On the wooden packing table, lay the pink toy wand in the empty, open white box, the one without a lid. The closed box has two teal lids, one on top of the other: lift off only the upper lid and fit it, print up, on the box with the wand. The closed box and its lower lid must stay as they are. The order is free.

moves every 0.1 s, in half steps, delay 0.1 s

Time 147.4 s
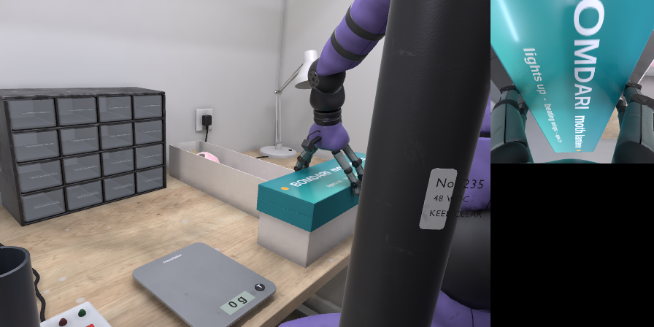C516 R555564444519596520426500568126t519420643i518579644m482578644r482420643e563458364

Rt500498499m500495502r500501500
Rt500499500i500496502m500497501r500503501
Rt500504502i500487505m500491503r500509504
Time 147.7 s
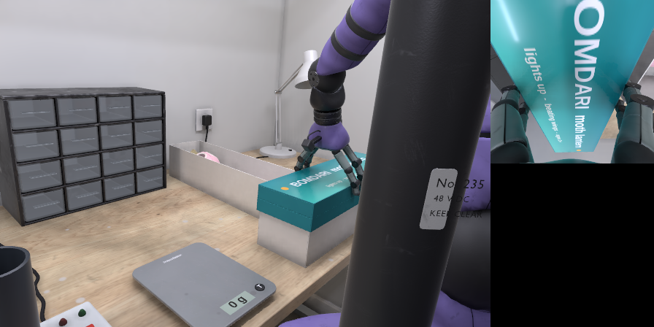C516 R555564444519596520426500568126t519420643i518580644m482576645r482421644e563458364

Rt500511504i500482506m500486505r500516506
Rt500511504i500483505m500485505r500517506
Rr500517505
Rm500486504
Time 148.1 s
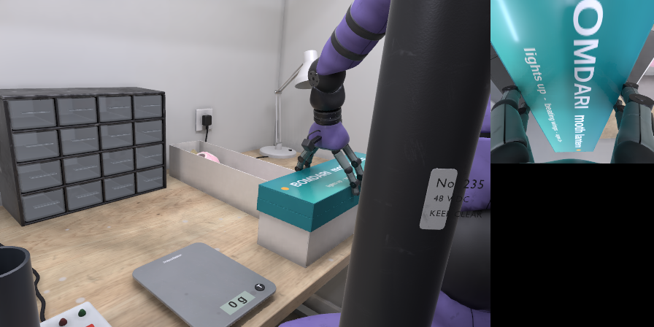C516 R555564444519596520426500568126t519423644i518574645m482574646r482424645e563458364

Rr500516505
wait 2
R498476501500498500500
R492454506500494500500
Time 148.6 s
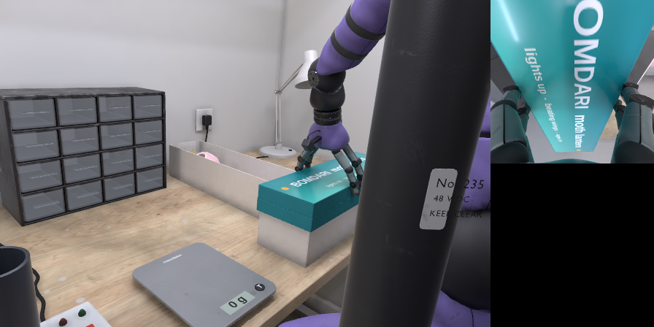C516 R555564444519596520426500568126t519423644i518574645m482574646r482424645e563458364

R477460519500482500500
R464482535500470500500
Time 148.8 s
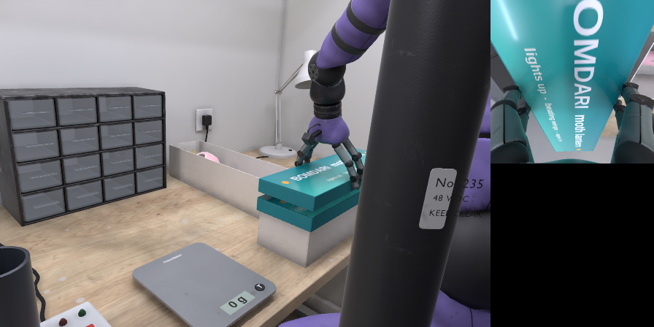C516 R554559444518596520425500566126t519423644i518574645m482574646r482424645e563457362

R456496541500464500500
R455498539500464500500
